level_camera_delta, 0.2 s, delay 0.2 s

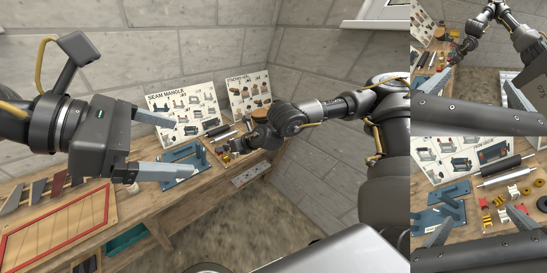R 107 427 444, -41 70 58, 86 9 50, 110. L -51 159 171, 80 51 32, 35 3 -93, 110. Base. Head -17 40. Camera 1377, 0 65 76, 100 0 0

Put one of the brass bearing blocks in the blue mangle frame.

R502500505505498491500 L500500500 B500500500 E499501
